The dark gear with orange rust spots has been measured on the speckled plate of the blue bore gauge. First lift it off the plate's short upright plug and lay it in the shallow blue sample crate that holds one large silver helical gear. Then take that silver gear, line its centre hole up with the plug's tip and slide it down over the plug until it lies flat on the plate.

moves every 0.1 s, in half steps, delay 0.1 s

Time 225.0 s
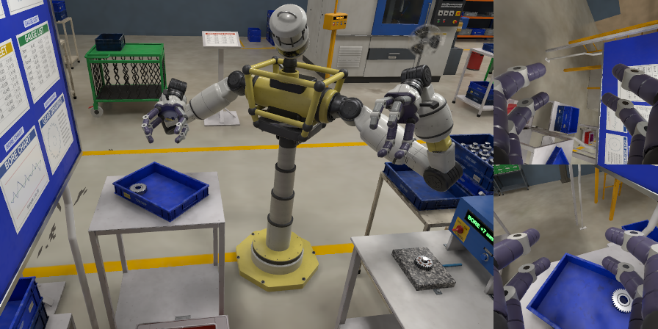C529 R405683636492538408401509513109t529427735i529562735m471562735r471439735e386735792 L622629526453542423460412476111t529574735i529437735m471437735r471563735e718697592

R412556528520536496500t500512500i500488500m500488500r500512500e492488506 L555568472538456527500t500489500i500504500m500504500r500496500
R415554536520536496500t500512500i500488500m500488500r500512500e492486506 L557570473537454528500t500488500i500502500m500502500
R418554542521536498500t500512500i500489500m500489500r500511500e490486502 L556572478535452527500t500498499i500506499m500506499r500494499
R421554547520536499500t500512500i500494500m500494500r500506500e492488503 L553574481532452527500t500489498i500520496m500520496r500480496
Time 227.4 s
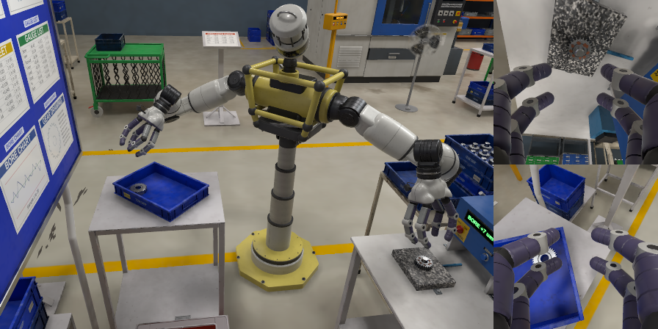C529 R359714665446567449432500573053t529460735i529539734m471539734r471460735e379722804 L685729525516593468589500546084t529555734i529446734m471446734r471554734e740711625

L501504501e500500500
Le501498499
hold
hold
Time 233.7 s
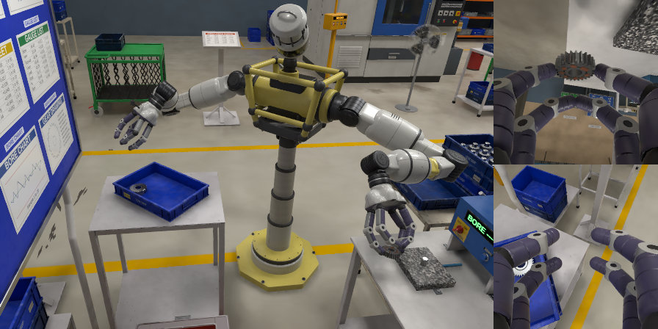C529 R347713679440567456440500580053t529460735i529539734m471539734r471460735e379716817 L640728510507560420597515520062t530543734i529455734m471490725r471510725e739709621

L395488505492526506500
L401490507494524503500
L413492510499520501500e484482464
R500500500 L420494511500518503500e479486464
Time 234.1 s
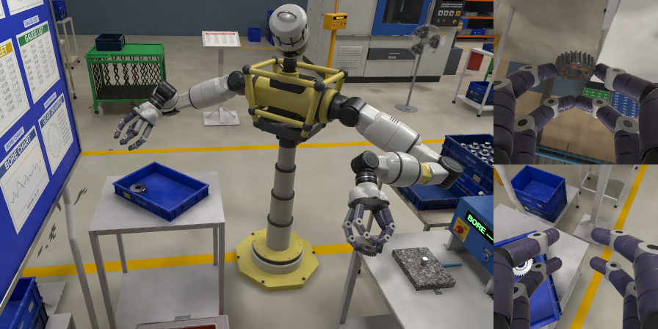C529 R347713679440567456441500580053t529460735i529539734m471539734r471460735e379716817 L619726510493555417598518504062t530543734i529455734m471490725r471510725e733706612

L423494511501518501500e468526473
L421496512501518501500e452566481
L417498517501520501500e445564480
L402498521500522500500e442552472
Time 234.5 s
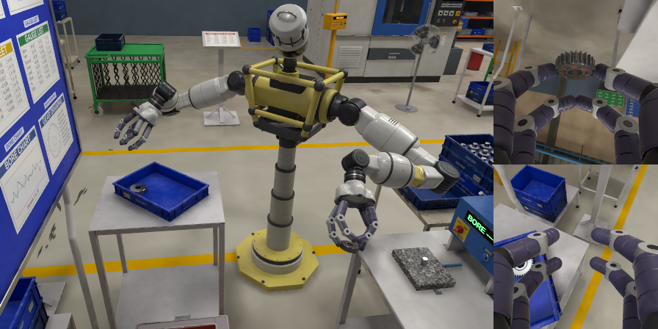C529 R347713679440567456441500580053t529460735i529539734m471539734r471460735e379716817 L604725512486555418598517495062t530543734i529455734m471490725r471510725e726712607

L396496525499522499500e438544467
L394498528497522500500e433544469
L397498530499522501500e434542472
L397500536499522501500e434538475
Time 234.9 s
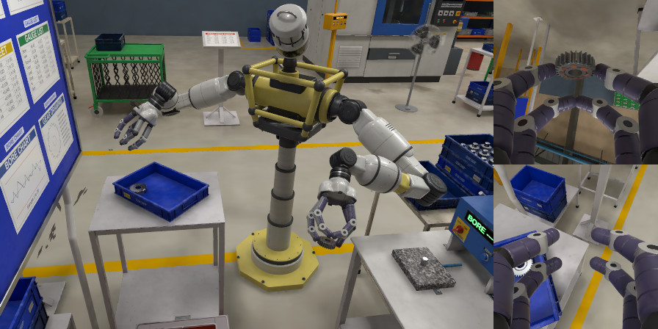C529 R347713679440567456441500581053t529460735i529539734m471539734r471460735e379716817 L580725518474555421597515479062t530543734i529455734m471490725r471510725e707726598

L398498537500522500500e435532476
L399500543499522499500e434530478
L402498546499522499500e437528480
L400498550499522501500e436528485
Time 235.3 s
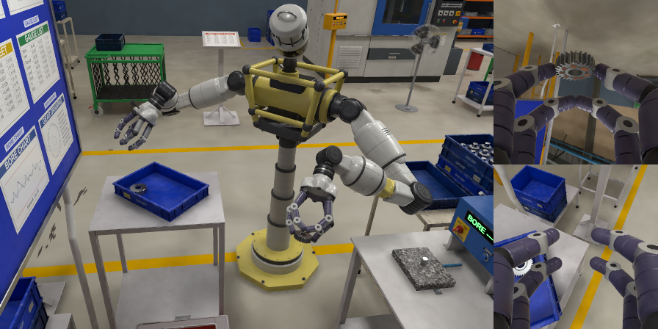C529 R347713679440567456441500580053t529460735i529539734m471539734r471460735e379716817 L560725525465555424593513467062t530543734i529455734m471490725r471510725e695731593

L403498553499522501500e437526486
L406498555500522500500e440524486
L408498559500524500500e437520489
L411496562499522499500e437518489
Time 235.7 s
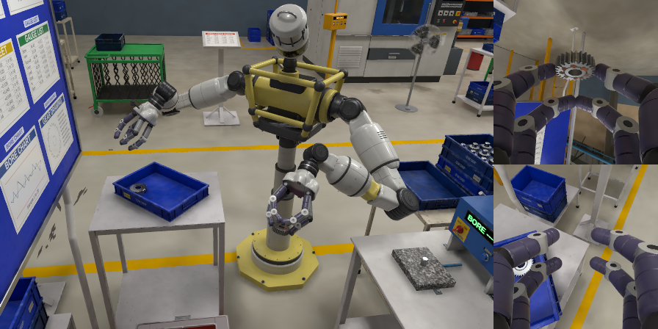C529 R347713679440567456441500580053t529460735i529539734m471539734r471460735e379716817 L539725537455555429588511453062t530543734i529455734m471490725r471510725e679737590

L412498566499522499500e437518492
L415498566500522500500e448502485
L417500570500522500500e448496483
L418498572500522500500e444502487
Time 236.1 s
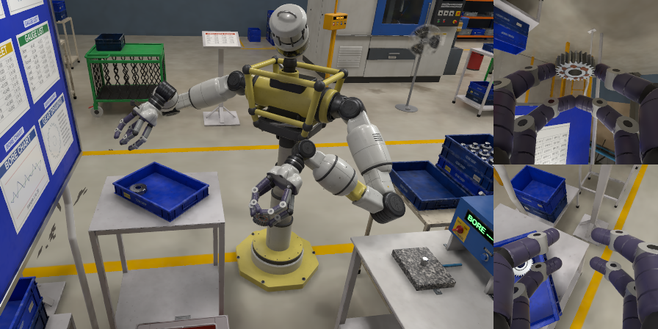C529 R347713679440567456441500580053t529460735i529539734m471539734r471460735e379715817 L520725550446555436580509441062t530543734i529455734m471490725r471510725e665740587

R500500500 L417500573500524500500e442510496
L415500569497524500500e439512499
L418502566497522500500e439512501
L418504566499522501500e442510504
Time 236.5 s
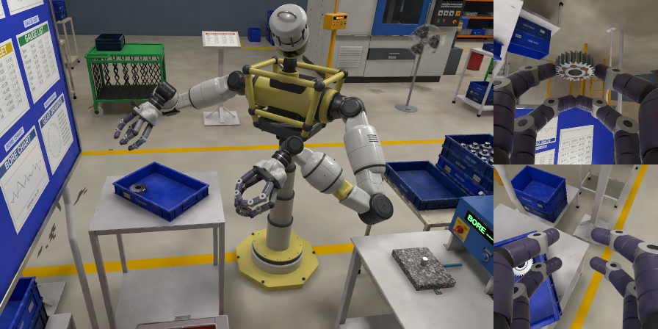C529 R347713679440567456440500580053t529460735i529539734m471539734r471460735e379716817 L499726568437554444569506428062t530543734i529455734m471490725r471510725e646743585

L415502566499522501500e439508504
L414504568497522500500e438508506
L415506563496520502500e439506507
L414506565496520502500e441506508
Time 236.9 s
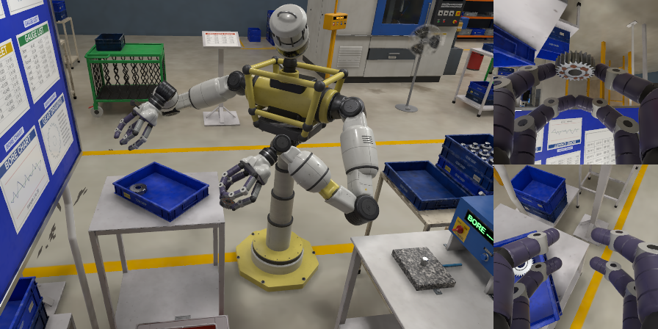C529 R347713679440567456441500580053t529460735i529539734m471539734r471460735e379716817 L483727580431553451559504420062t530543734i529455734m471490725r471510725e635744586

L415508563499522499500t500467489i501549482r500489495e438502509
L414506562500522497500e435496506
L411506562504524493500e425486502
L411506559507524490500e418476501
